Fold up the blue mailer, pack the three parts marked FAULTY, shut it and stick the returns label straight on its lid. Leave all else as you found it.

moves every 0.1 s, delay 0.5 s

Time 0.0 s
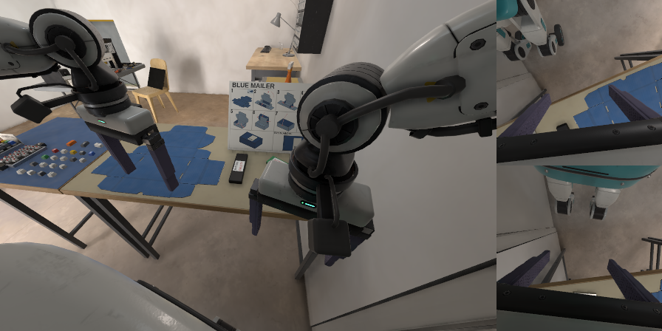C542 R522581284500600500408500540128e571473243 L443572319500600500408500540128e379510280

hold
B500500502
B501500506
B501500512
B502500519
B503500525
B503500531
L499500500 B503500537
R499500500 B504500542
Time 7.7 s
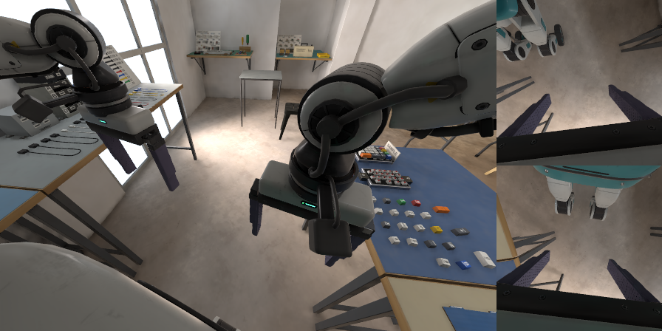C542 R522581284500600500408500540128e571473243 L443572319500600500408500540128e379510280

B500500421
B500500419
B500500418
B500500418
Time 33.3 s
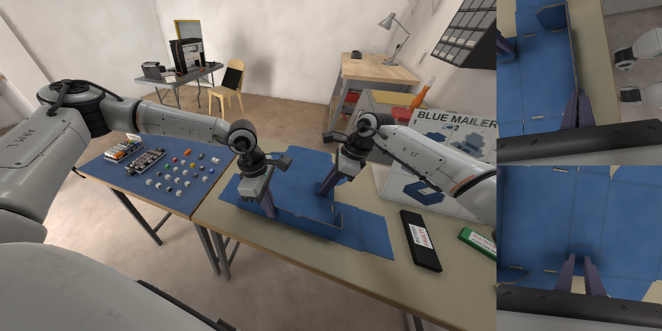C542 R569615346486599506539500592019e593547268 L520610318532594488462501407003e425531323

R510467498499500497540
R518475495498500497540
R522485492498500497539
R520500493498500497500
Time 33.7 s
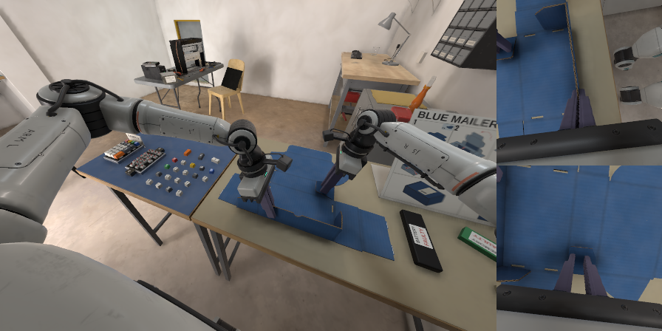C542 R569610346487599506540500592020e593546268 L520610318532594487462500407003e425531323

R513514496
R506525499
R502529499
R498522494
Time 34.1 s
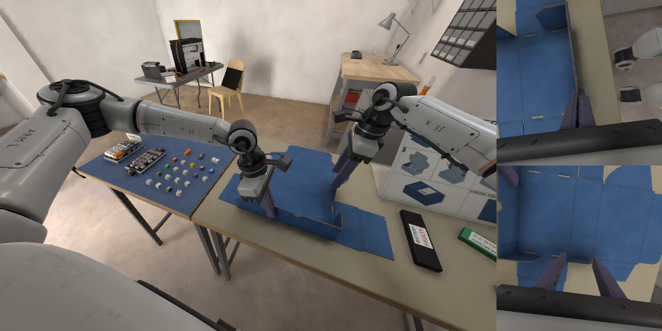C542 R575597344491600504540500592060e594538268 L520610318532594488462501407003e426531323

R496510489
R495497485
R493490481 L500511500
R492487479
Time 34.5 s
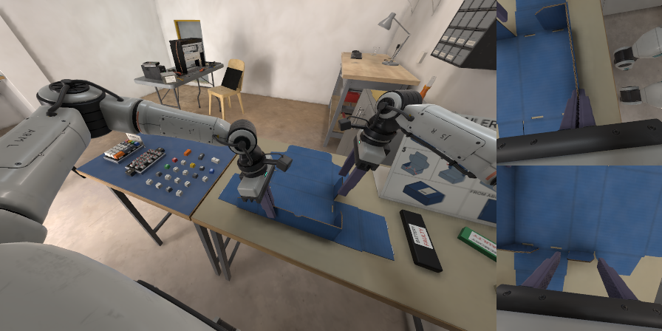C542 R580604342494600503540500592082e597539267 L520610318532594488462501407003e425531323

R491488477
R490489476
R489493475
R492499482
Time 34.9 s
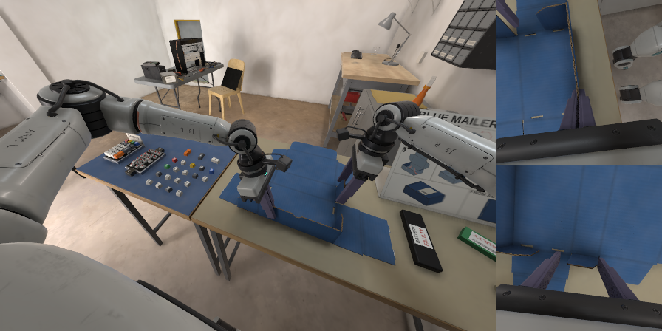C542 R578606337494600504540499592083e602542263 L520610317532594486460500408003e425531323

hold
hold
hold
R497505496496502501485
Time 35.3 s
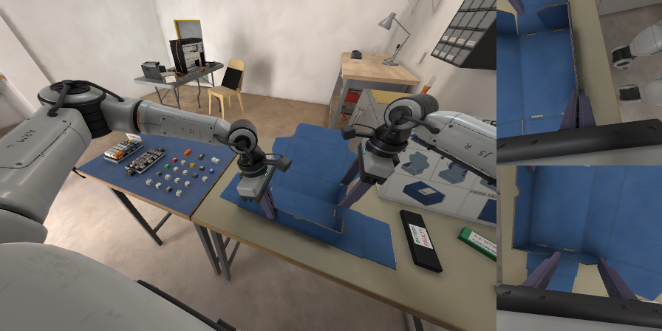C542 R576600330495600505540497592083e609540257 L520610317531594486459500409003e426531323

R495505494495504502500
R492505488494503502500
R490507481494501502500
R490511478495499502500
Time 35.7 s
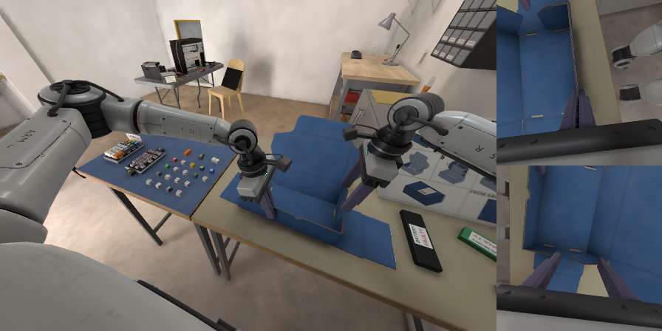C542 R574598326494600505540498592083e611540256 L520610317532594486459500409003e426531324

R491513480
R493516484498500501500
R496517488500501500500
R499517493500500499500
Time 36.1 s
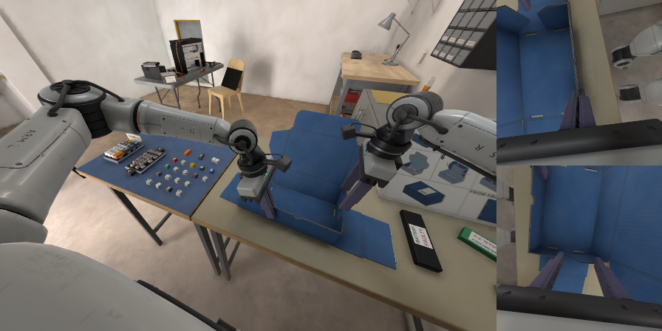C542 R572598323494600502544501590068e610539256 L520610317532594486459500409003e426531324

R498519496499500500500
R494520498
R490520501
R487521503
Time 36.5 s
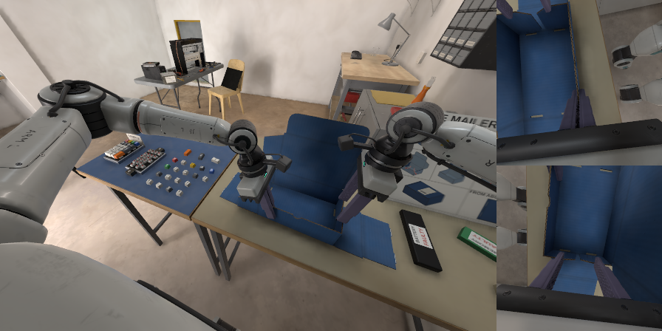C542 R568600316493600502543501590067e613541253 L520610318532594486459501409003e426531324

R488521503
hold
L500511501501495500500
R498520499
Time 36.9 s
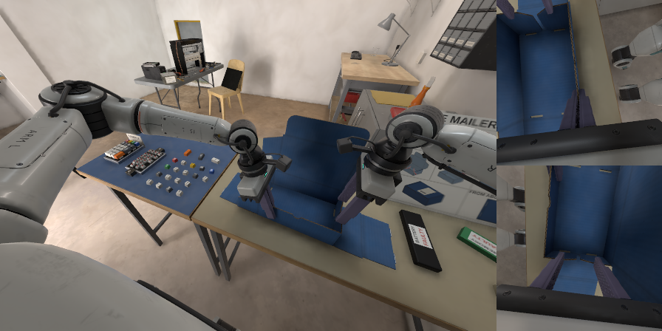C542 R567600316494600504544499590066e614542252 L520610318531594486459500409003e426531324

hold
hold
L501502502500500500500
hold
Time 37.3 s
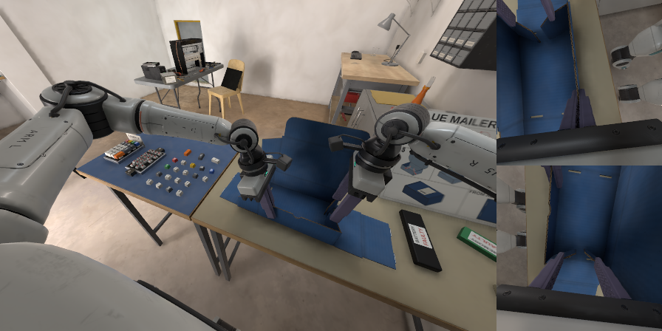C542 R564601317494600502544501590068e611542255 L520610318531594485459499409003e426531324

hold
hold
R498519499500499500500 L501501501500500500500
hold
hold
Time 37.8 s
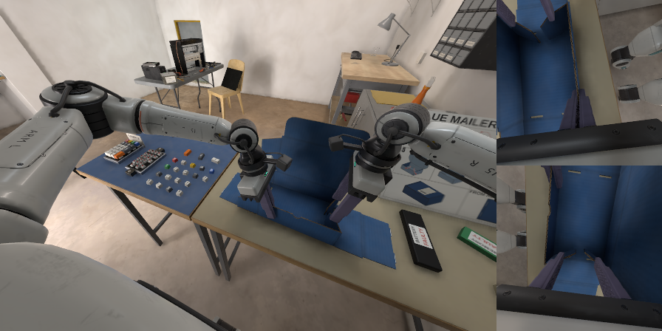C542 R564601317494600502544501590067e611542255 L520610318531594484458498409003e426531324

hold
L501501501501500500527
hold
hold
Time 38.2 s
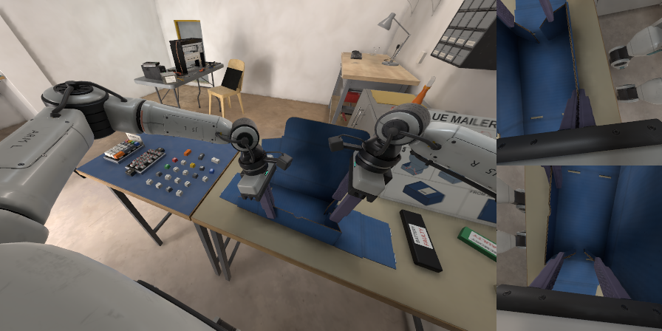C542 R564601317494600503544500590067e611541255 L520610317530594483458497409003e426531324

hold
R499519498
hold
L500501502
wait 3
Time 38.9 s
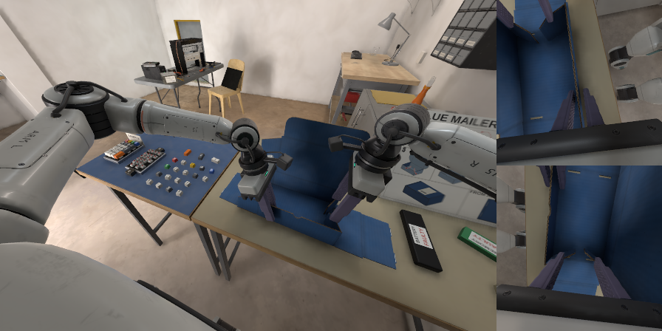C542 R564601317494600503544500590067e611541255 L520610317530594483457497410020e427531324

hold
hold
L501502501
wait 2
L499502502
L487505508499500499500
L474507516499500497500
L468504520500500497500
L469500521500501497500
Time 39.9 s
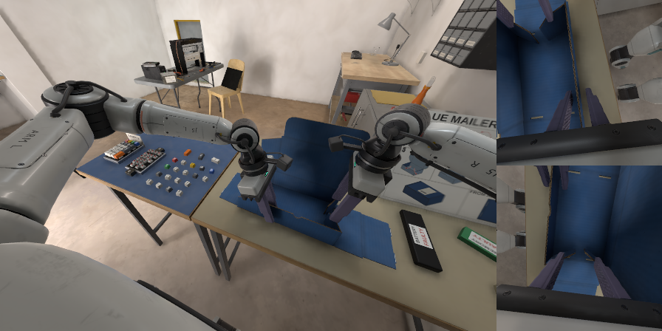C542 R564601317494600503543500590067e612542255 L520610317530594484458498409030e427531324

L471499522499501497500
L474499524498500498500
L490499525
L508501525
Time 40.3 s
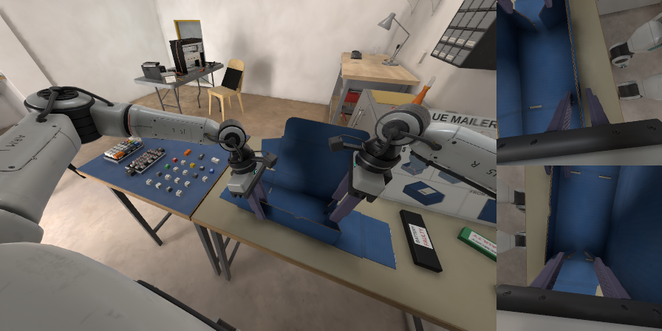C542 R564601317494600503543500590067e612542255 L514612321532593483458499409030e420533322

L522502523500500500500e526497512
L530501518e530497513
L535501508
L537501498
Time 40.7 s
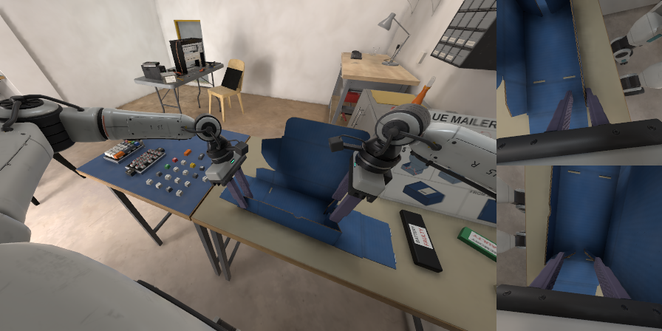C542 R564601317494600503543500590067e612542255 L501611330537591482457500410030e408535317

L537501485
L530501474
L520503466
L509503469
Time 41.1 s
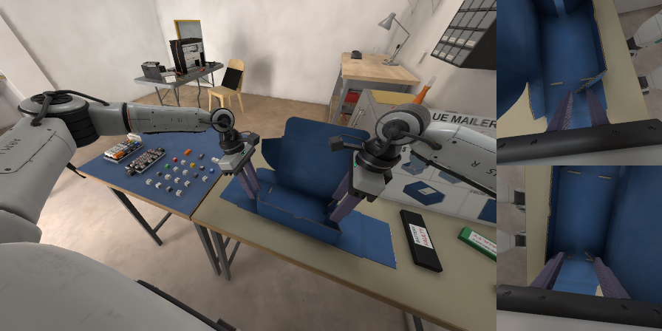C542 R564600317494600503543500590067e612541255 L508611339537591481457499410030e417535321

L503501481
hold
hold
hold
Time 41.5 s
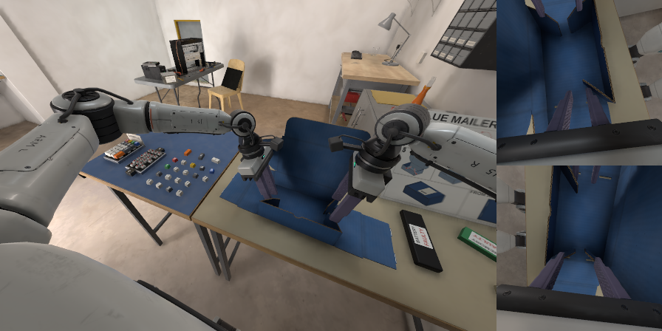C542 R564601317494600503543500590067e612542255 L522610334536591482457499410030e427535324

L492483510500500500471
L483467523
L475470537501499499500
L472484545502499499500e483493494
L474494552503498499500
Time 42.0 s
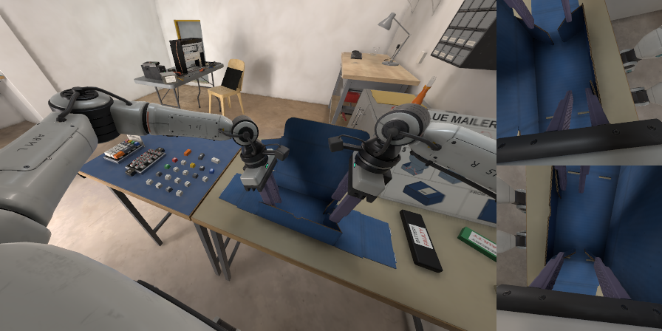C542 R564601317493600503543500590067e612542254 L524611325537591483457500410029e427534324

L481499555503498499500
L493507555503498499500
L508513552504498499500
L521525539505498499500
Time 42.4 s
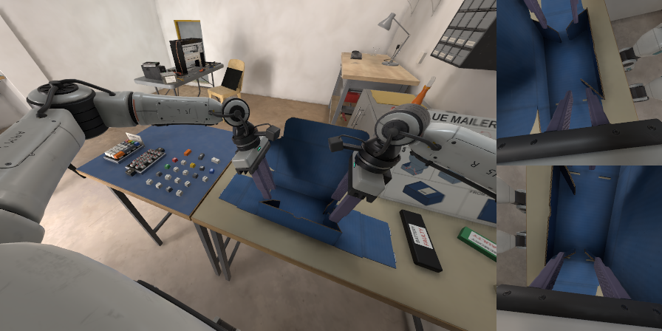C542 R564601317493600503543500590067e612542255 L517600334538591484457501410021e421531322

L525533523505497498500
L512527501508496496500
L496514482511495494500
L490505472511494492500
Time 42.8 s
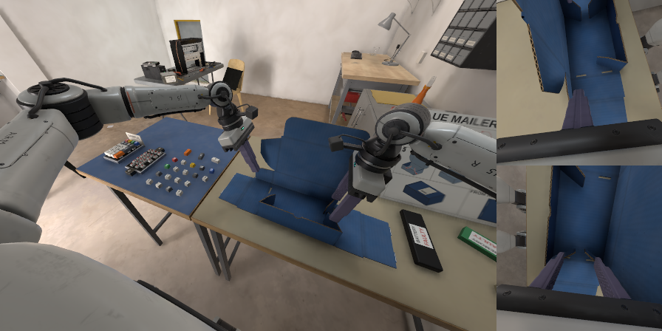C542 R564600317493600503543500590067e612541255 L509599357540591488460506409000e421532322

L494501470510494492500
L502501470508495494500e476493489
L510501470506496496500
L518501472503498498500
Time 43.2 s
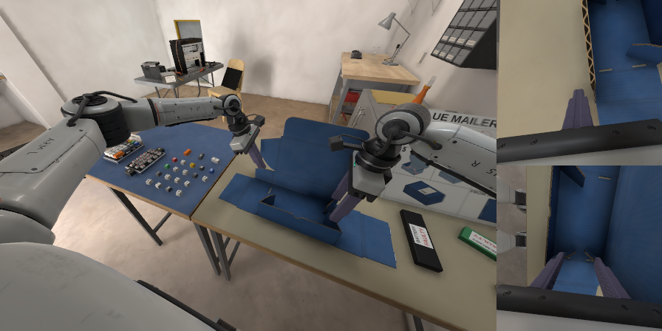C542 R563600317493600503543500590067e611541254 L516609366544590497464515408000e427537324

L525502474
L530504482502499500500
L532503494507497499500
L531502505510496498500
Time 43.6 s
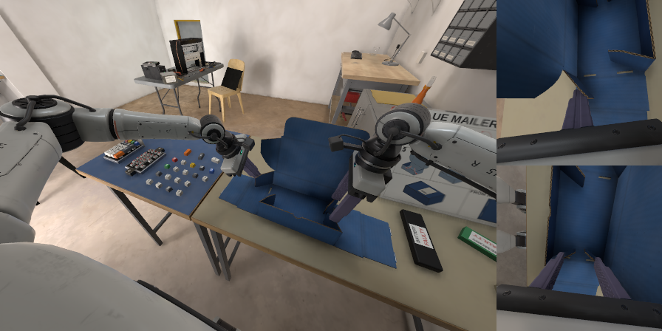C542 R564600317493600503543500590067e612541255 L513610356552584514474532409000e410535318

L528501511510495498500
L517500510506496498500
L506501505
L501501503501500500500
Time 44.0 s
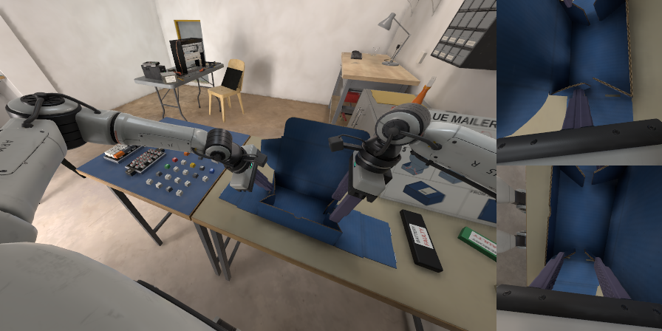C542 R564600317493600503543500590067e612541255 L523610344554581522478538410000e415535320

hold
L501501502500500500500
L499498501499500500530
R501516499 L489483495493503504500
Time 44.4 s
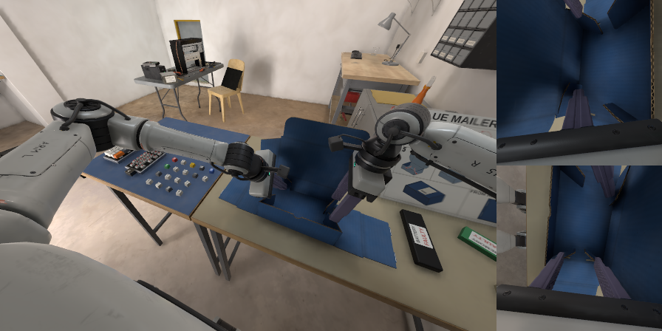C542 R564600317493600503543500590067e611541255 L533610346554576535485550415000e424539323

R501513500 L477468489487506509500
R501509500 L463470492486507514500
R501506500 L452483498487507517500
R501504500 L445498504489507518500e486487493
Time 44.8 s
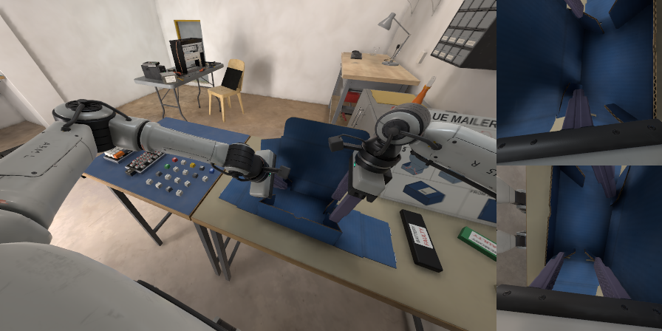C542 R564600317493600503543500590067e612541255 L533610346554576536485551415000e424539324

R501502500 L442509511491507519500e490492495
L443519518493506519500
L445526522495505518500
R500507500 L449530523496505516500
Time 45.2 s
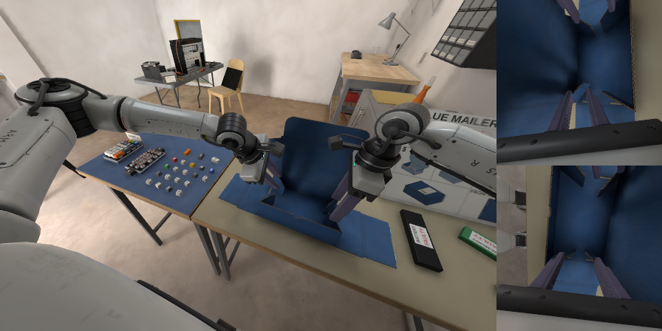C542 R564600317494600503543500590067e611541255 L523600343546586521474536410030e419528321

R500511500 L455531522497505515500
R500515500 L469530516498504511500
R500519500 L483527510499502507500
R500520500 L493517505
